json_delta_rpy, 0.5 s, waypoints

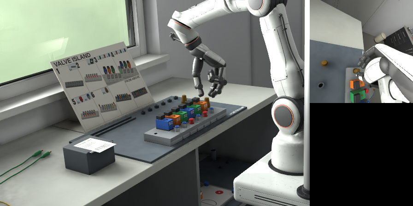R 509 -189 98, 2 19 -98, -53 -83 -17, 23, tips 21 44 176, 34 89 178, 9 89 178, -14 57 94, -30 55 85. Base. Camera -564 1422 656, 61 -74 -29, -78 -62 -8

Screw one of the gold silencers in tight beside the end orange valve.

{"arm": {"position": {"x": -0.5, "y": 3.1, "z": 1.7}, "rotation": {"roll": -6.7, "pitch": -8.6, "yaw": 52.5}, "thumb": {"thumb_x": 0.0, "thumb_y": 0.2, "thumb_z": 0.0}, "index": {"index_x": -0.3, "index_y": 0.7, "index_z": 0.0}, "middle": {"middle_x": 0.0, "middle_y": 0.4, "middle_z": 0.4}, "ring": {"ring_x": -0.1, "ring_y": 0.0, "ring_z": 0.2}, "little": {"little_x": 0.4, "little_y": 0.0, "little_z": -0.1}}, "base": {"forward": 0.0, "left": -0.1, "turn_left": 0.0}}
